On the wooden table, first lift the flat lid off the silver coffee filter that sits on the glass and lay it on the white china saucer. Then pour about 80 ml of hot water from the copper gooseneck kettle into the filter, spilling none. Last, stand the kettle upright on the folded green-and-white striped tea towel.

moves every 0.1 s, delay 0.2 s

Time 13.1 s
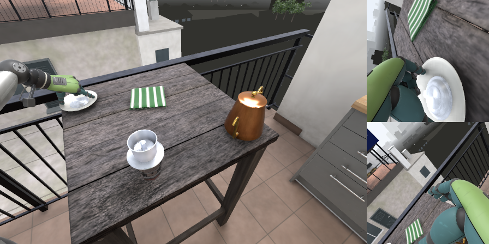C543 R556500309418530548552504586096t515488623i521606624m504606625r487607622l472604602e626558254 L386606397486590542407502464074t514515622i515396624m506456574r490460565l479461559e372576289

L500500500t504498500
Lt504497501
Lt501496501
L500500501t502496501
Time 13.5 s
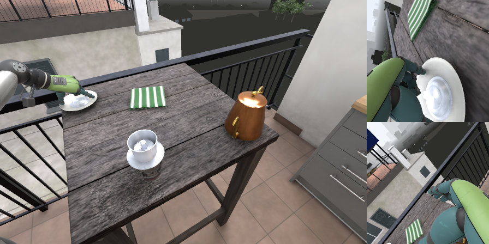C543 R556500309418530548552504586096t515488623i521606624m504606625r487607622l472604602e626558254 L386606397486590542407502464073t516514622i515396624m506456574r490460566l479461560e372576289

L500499501t500496501
L500497500t502497501
L500490500t498497500
L500479500t500500501
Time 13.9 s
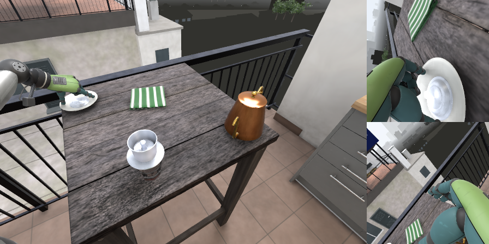C543 R556500309418530548552504586096t515488623i521606624m504606625r487607622l472604602e626558254 L386606397486590542407502464069t517510623i515396624m506456574r490460566l479461560e372576289

L504465499501498499500t499502501
L511454497501495498500t499502501
L524451493501489495500
L537454489502483493500t499500500
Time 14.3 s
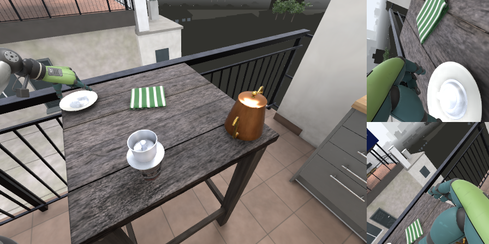C543 R556500309418530548552504586096t515488623i521606624m504606625r487607622l472604602e626558254 L388595396486589542408504462069t517510624i515396624m506456574r490460566l479461560e372573289

L546457487503480492500
L550461487505481491500
L552463488507482490500
L552466488508484489500
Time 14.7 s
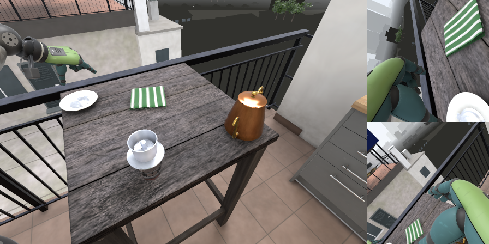C543 R556500309418530548552504586096t515488623i521606624m504606625r487607622l472604602e626558254 L404575392484589542421514441070t515511624i515396624m506456574r490460566l479461560e368566286

L554468489510486488500
L556471491511488488500
L556474491512491489500
L557476492514494489500
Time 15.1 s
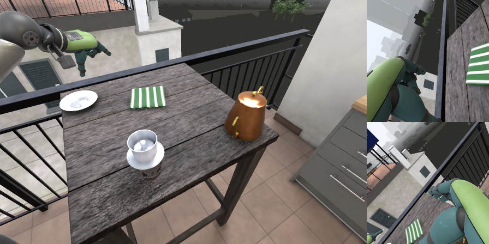C543 R556500309418530548552504586096t515488623i521606624m504606625r487607622l472604602e626558254 L427561387488585551439534428070t515511624i515396624m506456574r490460566l479461560e369567288

L557480492515497488500
L559482492515500488500
L558485493515505489500
L560487493515509489500
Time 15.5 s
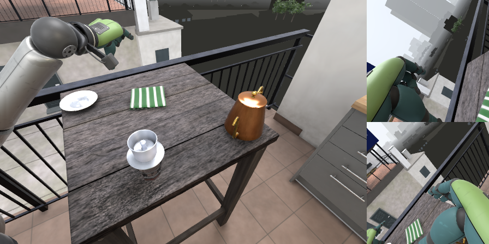C543 R556500309418530548552504586096t515488623i521606624m504606625r487607622l472604602e626558254 L452550384497575567453558434070t515511624i515396624m506456574r490460566l479461560e380577300

L558491494513512490500
L561493493512515490500
L560495493510518492500
L559498493508521494500e523510509
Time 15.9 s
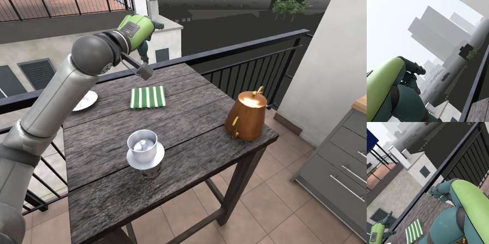C543 R556500309418530548552504586096t515488623i521606624m504606625r487607622l472604602e626558254 L479544381519558579455577454070t515511624i515396624m506456574r490460566l479461560e395588309

L559501493505524496500
L560503492502526498500
L559506493499527501500
L559509493497528504500
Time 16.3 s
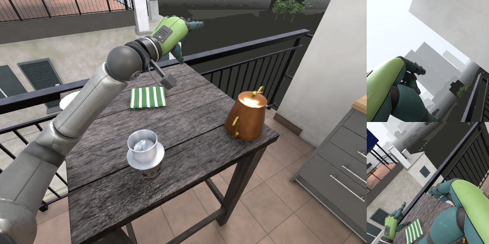C543 R556500309418530548552504586096t515488623i521606624m504606625r487607622l472604602e626558254 L506543377548548573451584477070t515511624i515396624m506456574r490460566l479461560e407593314

L555511495494526508500
L550512498492523510500e525462523
L549514500489521513500e542474521
L552517500487521518500
